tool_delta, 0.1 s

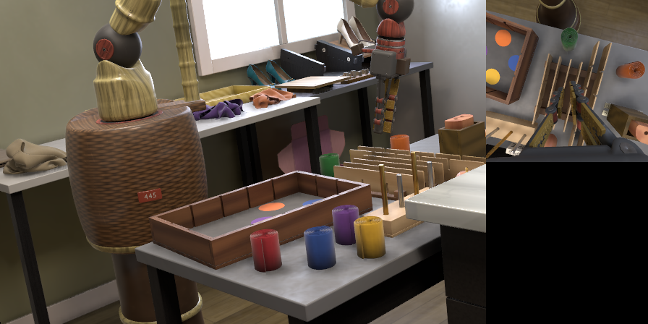R 277 354 1718, -19 98 11, 55 1 84, 13. Camera 498, -3 23 97, 99 14 0

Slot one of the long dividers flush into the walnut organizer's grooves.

R472522509497488516500
